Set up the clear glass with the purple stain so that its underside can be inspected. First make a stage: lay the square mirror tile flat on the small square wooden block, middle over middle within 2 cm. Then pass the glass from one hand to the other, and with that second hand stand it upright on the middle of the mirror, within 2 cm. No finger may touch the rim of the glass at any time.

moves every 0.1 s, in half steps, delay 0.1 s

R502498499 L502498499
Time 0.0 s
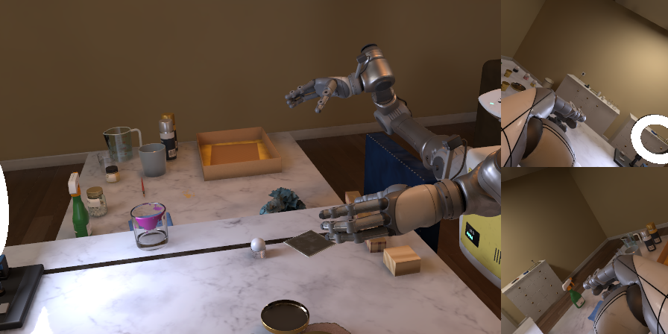C522 R533596607426538445440497580104t509490633i525612635m507613635r489613631e617630675 L536597442421530553558510581104t509510633i525388635m506387635r489387631e628629372

R502494499 L502494499
R502480500e500482500 L502480500e498484500
R504462501e500464500 L502464500e498468501
R504448501e500450500 L504448501e496456501
R504448499e500450500 L504448499e496456501
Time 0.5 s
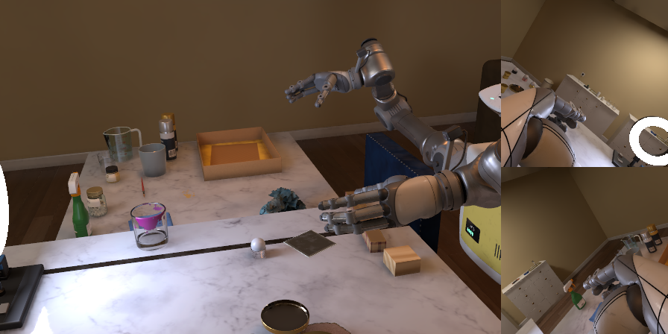C522 R533590607426538445440497580104t509490633i525612635m507613635r489613631e617626675 L536592442421530553558510581104t509510633i525388635m506387635r489387631e628625372

R502452499e500452500 L502452499e498458501
R502460499e500460500 L502462499e500464500
R502464500e500464500 L502466500e500466500
R502466500e500466500 L504466501e500466500
R502472499e500472502 L504472501e500470498
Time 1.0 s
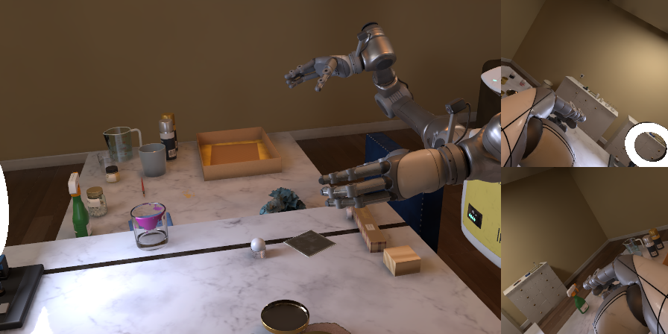C522 R533579607426538445440497580104t509490633i525612635m507613635r489613631e617615674 L536581442421530553558510581104t509510633i525388635m506387635r489387631e628614372

R504486499e500484502 Le502484499
L502496499
hold
hold
hold
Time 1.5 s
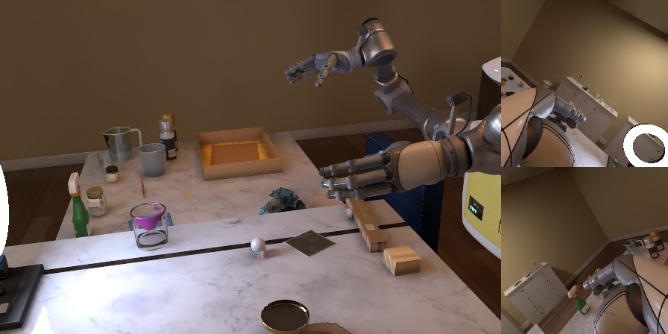C522 R534577607426538445440497580104t509490633i525612635m507613635r489613631e617612675 L536579442421530553558510581104t509510633i525388635m506387635r489387631e628610372

hold
Rr500496501
Rr499475498
Ri501500500r499439478
Rr500437450
Rr502462445
Rr502490463
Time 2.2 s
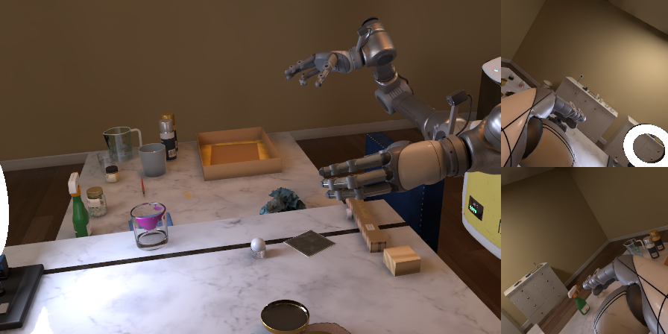C522 R534577607426538445440497580104t509490633i526612635m507613635r488553609e617612675 L536579442421530553558510581104t509510633i525388635m506387635r489387631e628610372

hold
Rr500500496
R500498500498498500500
R492498500494492501500
R482500500487484501500
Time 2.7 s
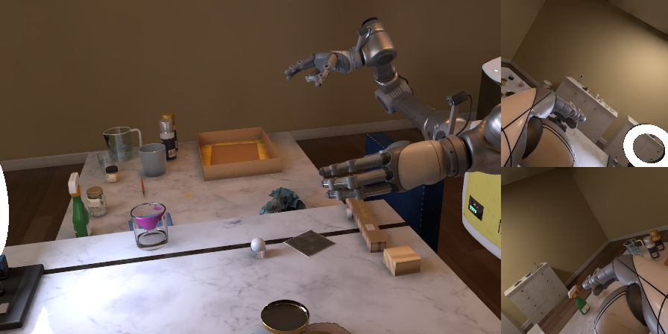C522 R533577607426538445439497579104t509490633i526612635m507613635r489543572e617612675 L536578442421530553558510581104t509510633i525388635m506387635r489387631e628610372

R473502500482476500500
R467504499477472501500
R466506498476470498500
R464508494476468496500
R465512490476466496500
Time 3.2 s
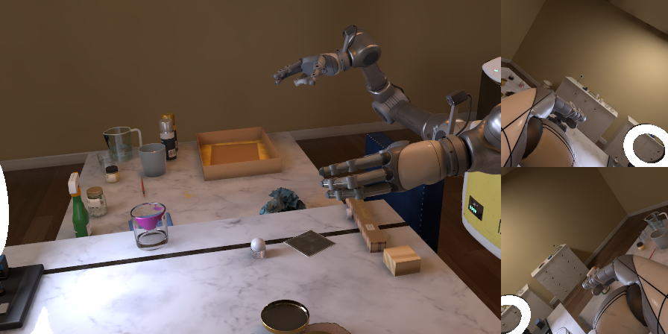C522 R526578606440528426425510565104t509490633i526612635m507613635r489543572e615621675 L536578442421530553558510581104t509510633i525388635m506387635r489387631e628610372

R467516484479466495500
R466520480479466493500
R467526474482466490500
R467534466487466487500
R470544454490468483500
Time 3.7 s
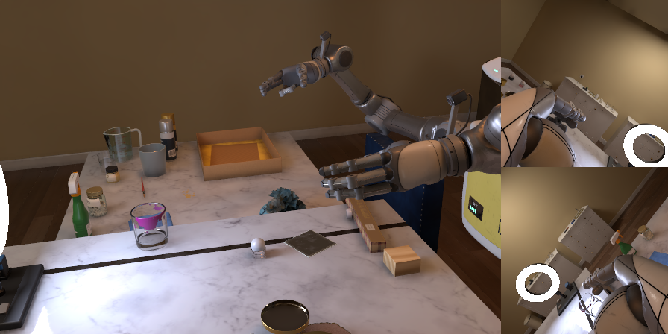C522 R518582600467516407410525536104t509490633i526612635m507613635r489543572e608630672 L536578442421530553558510581104t509510633i525388635m506387635r489387631e628610372

R475558441497472479500
R482568430504478474500
R493574424513488470500
R504572423519500470500
R513566429523508471500
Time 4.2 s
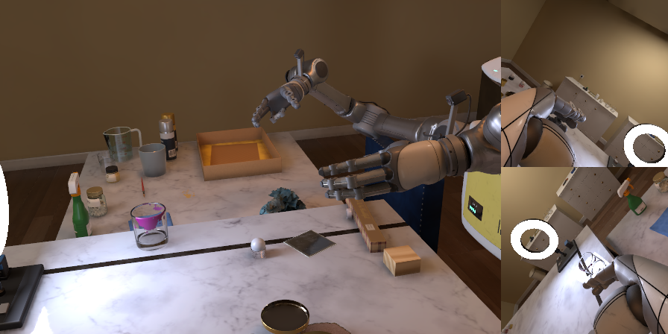C522 R512598585492519402412544516104t509490633i526612635m507613635r489543572e597630668 L536579442421530553558510581104t509510633i525388635m506387635r489387631e628610372

R517560438525514471500
R517554446525518473500
R517548453524522475500
R518544457524524477500
R517540461524524477500
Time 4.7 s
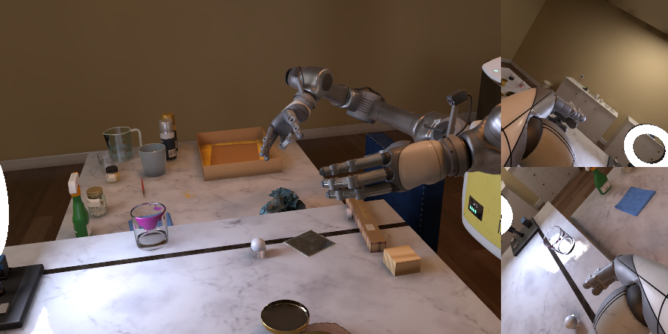C522 R515615569488541410429560537104t509490633i526612635m507613635r489543572e590616665 L536578442421530553558510581104t509510633i525388635m506387635r489387631e628610372

R517534461523524479500
R519532463523524479500
R518530465523526479500
R518530465522526478500
R516528467519526480500
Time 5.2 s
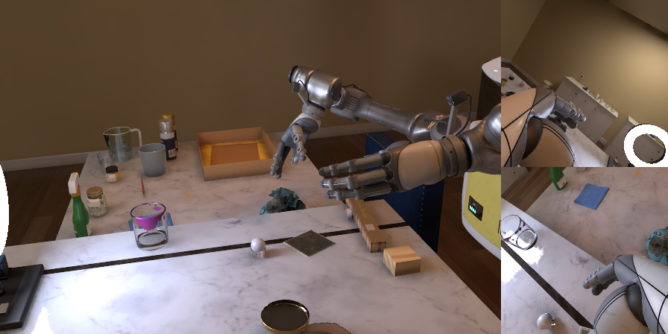C522 R519625560479561424452561563104t509490633i526612635m506613635r489543572e574611654 L536579442421530553558510581104t509510633i525388635m506387635r489387631e628610372

R516528469519528480500e437484436
R517526471520528478500e447466438
R517524471520528478500e456452442
R517522473519528480500e462448442
R516522475517528479500e467452441
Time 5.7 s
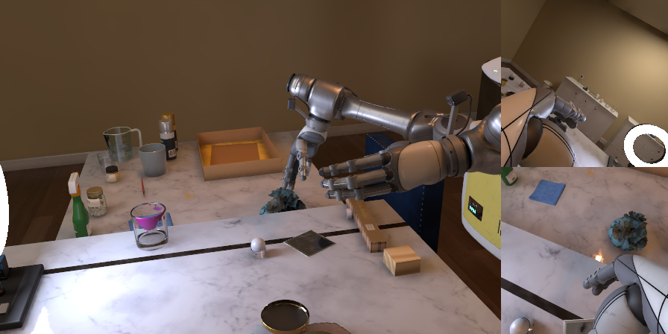C522 R522634552475577442482555581104t509490633i526612635m507613635r489543572e560604639 L536578442421530553558510581104t509510633i525388635m506387635r489387631e628610372

R516522477517528479500e469456439
R513522478517530481500e473458440
R513520478515530481500e476458437
R513518478515530481500e479460440
R513518480515530481500e483462443
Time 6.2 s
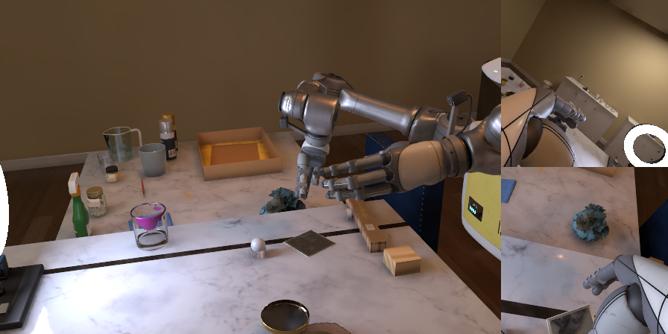C522 R526640547476589461514543589104t509490633i526612635m507613635r489543572e553592624 L536579442421530553558510581104t509510633i525388635m506387635r489387631e628610372

R513518480515530481500e485464441
R512516482515532481500e487466441
R512516484514532483500e491468442
R512516484512532482500e492470445
R512516484512532482500e494474445
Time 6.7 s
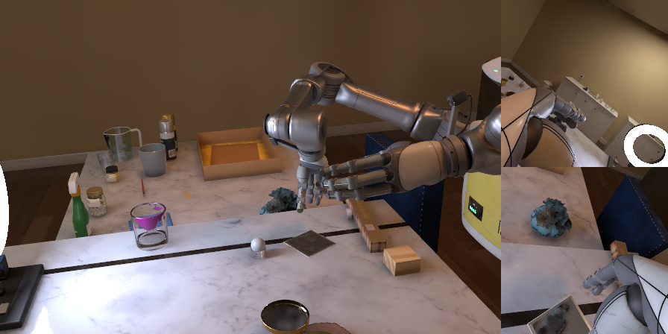C522 R529645542483597480545525586104t509490633i526612635m507613635r489543572e549582608 L536579442421530553558510581104t509510633i525388635m506387635r489387631e628610372

R511516486512532484500e494476445
R511516488512532484500e491494453
R509512488512532484500
R509514490512530484500
R508512494509524488500
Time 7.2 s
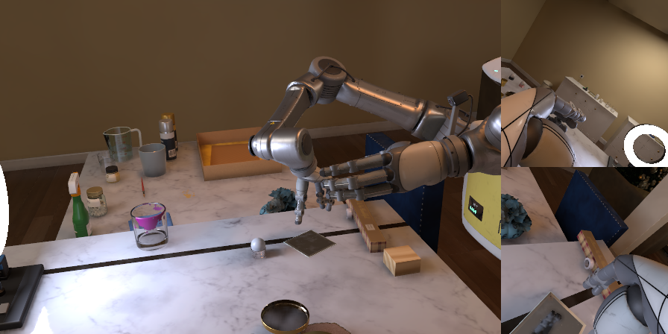C522 R532650539495600496571507570104t509490633i526612635m506613635r489543572e547578596 L536579442421530553558510581104t509510633i525388635m506387635r489387631e628610372

R507508496506518491500
hold
L503498503
hold
hold
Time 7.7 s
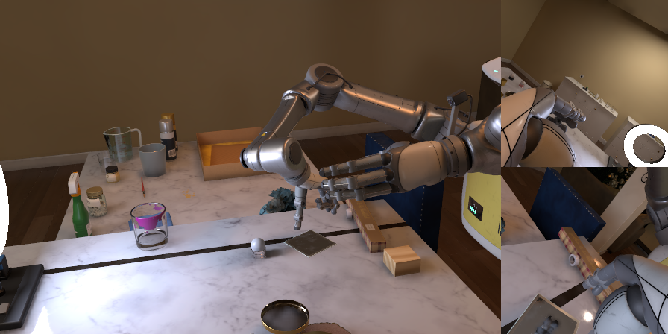C522 R533652538501600501580498560104t509490633i526612635m506613635r489543572e545581593 L536579442421530553558510581104t509510633i525388635m506387635r489387631e628610372

hold
hold
R503498505
hold
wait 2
R501522504
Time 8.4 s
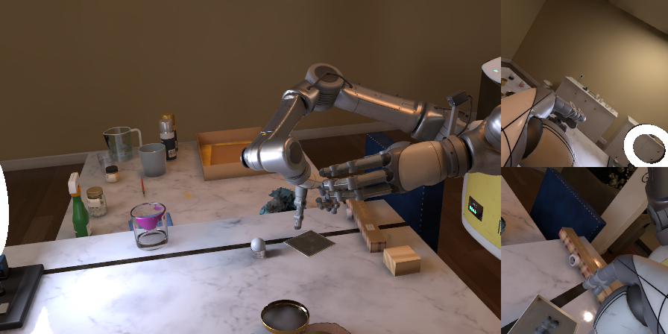C522 R533652538501600501580498560104t509490633i526612635m507613635r489543572e546581593 L536579442421530553558510581104t509510633i525388635m506387635r489387631e628610372

R501546506
R500564508
R500566508
R501556506
R501542502
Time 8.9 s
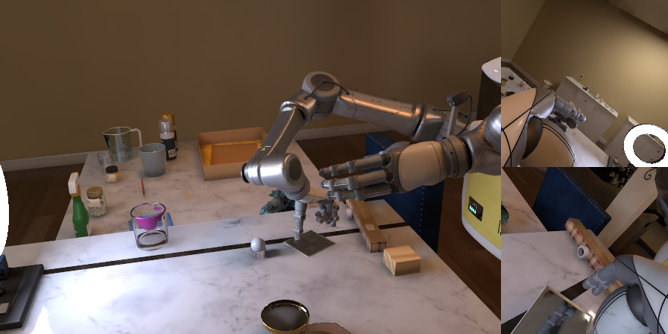C522 R533663539501600501580498560104t509490633i526612635m507613635r489543572e543588593 L536579442421530553558509581104t509510633i525388635m506387635r489387631e628610372

R502528500
R503520503
R503510503
R501504502
Rt501506501i500496501m500496501
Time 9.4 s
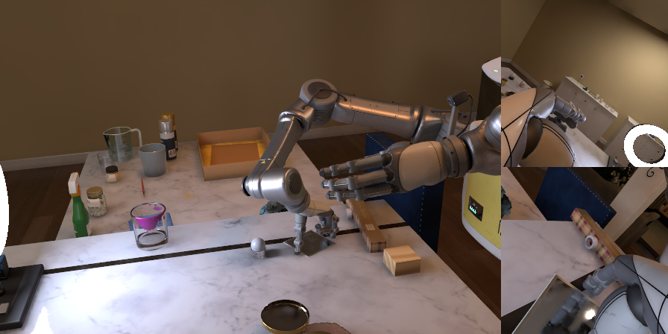C522 R533670539502600501580498560104t509490633i526612635m507612635r489543572e542592593 L536579442421530553558510581104t509510633i525388635m506387635r489387631e629610372

Rt501507501i500495501m500494501
Ri500495500
Rt501505500i500496499
R501504502500502502500
Ri500499500
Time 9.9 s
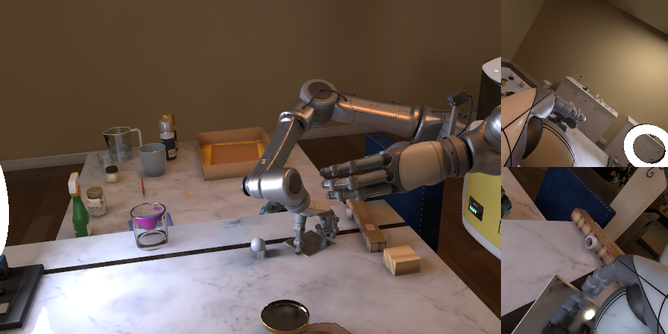C522 R533670539502600501580498560099t509493633i526605635m507612635r489543572e542592593 L536579442421530553558510581104t509510633i525388635m506387635r489387631e628610372

Rm500494500
hold
Rm500494501
Rt500507501i500498500m500498501r500500499
Rt501508501i500497500m500497501r500500497
hold
Rr500500497
